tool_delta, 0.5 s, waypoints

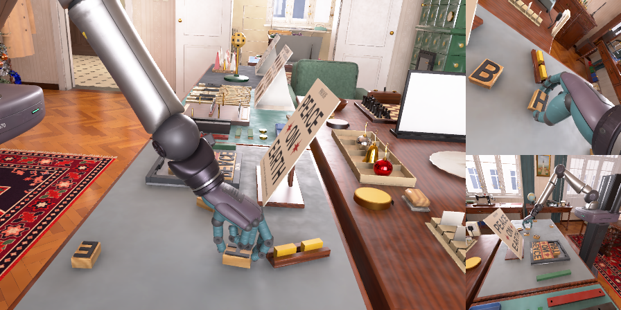R 33 408 581, 0 100 1, 98 0 -20, 47, tips 15 16 124, 24 78 125, 6 78 125, -10 40 62, -21 40 56. Base. Camera 434, 2 36 93, 100 -5 0

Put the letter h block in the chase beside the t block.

R542476450500500463485t500511499i499493500m500494499r500500496l500501496 B500500500
